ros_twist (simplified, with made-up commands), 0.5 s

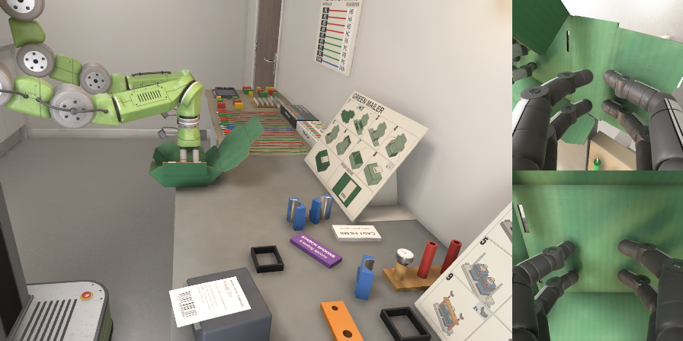R 555 -17 868, 1 0 -100, 0 100 0, 43, tips 18 -30 147, 18 29 146, -18 31 147, -18 -30 147. L 552 176 878, 5 -59 -81, -7 81 -59, 10, tips 19 13 147, 18 -13 147, -18 -13 147, -18 13 147. Base. Camera 540 -1065 1353, 20 89 -41, 98 -18 7

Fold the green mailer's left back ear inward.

right_twist: {linear: {x: 0.000, y: 0.001, z: 0.000}, angular: {x: 0.00, y: 0.00, z: 0.00}}
right_gripper: {position: 0.052}
right_thumb: {thumb_x: 0.000, thumb_y: 0.000, thumb_z: 0.000}
right_index: {index_x: 0.000, index_y: 0.003, index_z: 0.000}
right_middle: {middle_x: 0.000, middle_y: -0.001, middle_z: -0.003}
right_ring: {ring_x: 0.000, ring_y: 0.000, ring_z: 0.000}
left_twist: {linear: {x: 0.177, y: 0.039, z: -0.007}, angular: {x: -0.14, y: -0.02, z: 0.19}}
left_gripper: {position: 0.010}
left_thumb: {thumb_x: 0.000, thumb_y: 0.000, thumb_z: 0.000}
left_index: {index_x: 0.000, index_y: 0.000, index_z: 0.000}
left_middle: {middle_x: 0.000, middle_y: 0.000, middle_z: 0.000}
left_ring: {ring_x: 0.000, ring_y: 0.000, ring_z: 0.000}
cmd_vel: {linear: {x: 0.000, y: 0.000}, angular: {z: 0.000}}
